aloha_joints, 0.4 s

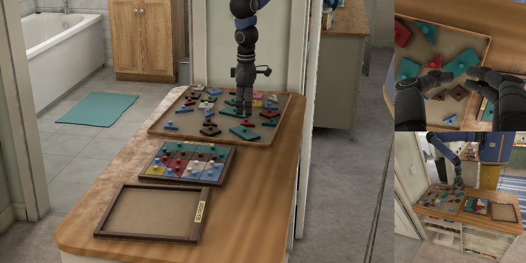R joints 102 64 -124 125 -69 -8 58, 549 -413 94, 0 1 -100, 0 100 1, 21, tips 0 -24 158, 15 20 160, -15 20 160. Torso joints 831. Base. Camera 439 1244 777, 15 -90 -42, -99 -16 -2
[1.788, 1.115, -2.163, 2.174, -1.200, -0.140, 1.006, 0.14, 0.000, -0.024, 0.158, 0.015, 0.020, 0.160, -0.015, 0.020, 0.160, 0.831, 0.000, 0.000, 0.000]

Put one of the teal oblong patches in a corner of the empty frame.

[1.763, 1.118, -2.163, 2.164, -1.187, -0.162, 0.992, 0.11, 0.000, -0.021, 0.159, 0.015, 0.019, 0.160, -0.015, 0.019, 0.160, 0.831, 0.000, 0.000, 0.000]
